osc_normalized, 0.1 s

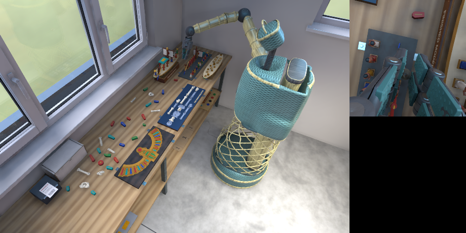R 759 -242 178, 4 27 -96, 99 -11 1, 15. Base. Camera 42 1448 1348, 29 -61 -73, -90 -44 1

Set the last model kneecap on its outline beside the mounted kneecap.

[-0.088, 0.124, -0.038, 0.006, 0.009, 0.005, 0.79, 0.000, 0.000, 0.000]
